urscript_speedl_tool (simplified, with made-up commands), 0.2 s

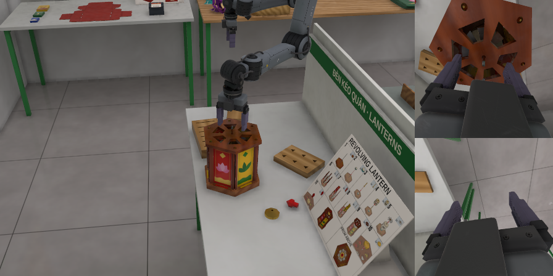R 107 812 2204, 0 100 0, -11 0 99, 94. L 77 831 1400, 0 100 1, -90 -1 44, 84. Base. Camera 1080, -1 54 84, 100 2 0

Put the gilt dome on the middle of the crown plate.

right: speedl(in_tool([0.000, 0.000, 0.000, 0.00, 0.00, 0.00]), a=5)
right: rq_move(0)
left: speedl(in_tool([-0.001, 0.002, -0.106, 0.00, 0.01, 0.00]), a=5)
left: rq_move(39)
set_base([0.000, 0.000, 0.00])
